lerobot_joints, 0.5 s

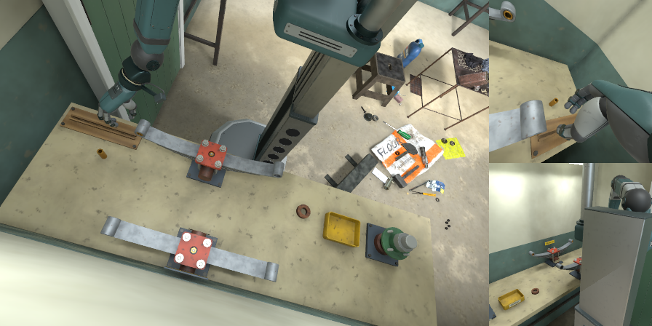R joints -43 71 92 -20 0, 483 408 164, 0 0 -100, 73 68 0, 34, tips 15 23 124, 23 72 126, 7 71 125. Torso joints 962. Base. Camera 163 740 866, -9 -41 -91, -95 -24 21
{"j1.pos": -42.5, "j2.pos": 71.2, "j3.pos": 91.5, "j4.pos": -19.6, "j5.pos": -0.3, "grip.pos": 35, "thumb_x.pos": 14.9, "thumb_y.pos": 22.5, "thumb_z.pos": 124.1, "index_x.pos": 23.5, "index_y.pos": 71.6, "index_z.pos": 125.6, "middle_x.pos": 6.6, "middle_y.pos": 71.5, "middle_z.pos": 125.1, "t1.pos": 962.4, "forward.pos": 0.0, "left.pos": 0.0, "turn_left.pos": 0.0}

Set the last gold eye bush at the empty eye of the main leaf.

{"j1.pos": -42.9, "j2.pos": 90.5, "j3.pos": 56.9, "j4.pos": -4.7, "j5.pos": 0.0, "grip.pos": 35, "thumb_x.pos": 14.8, "thumb_y.pos": 22.7, "thumb_z.pos": 124.1, "index_x.pos": 23.4, "index_y.pos": 71.6, "index_z.pos": 125.6, "middle_x.pos": 6.6, "middle_y.pos": 71.5, "middle_z.pos": 125.0, "t1.pos": 962.4, "forward.pos": 0.1, "left.pos": 0.0, "turn_left.pos": 0.0}
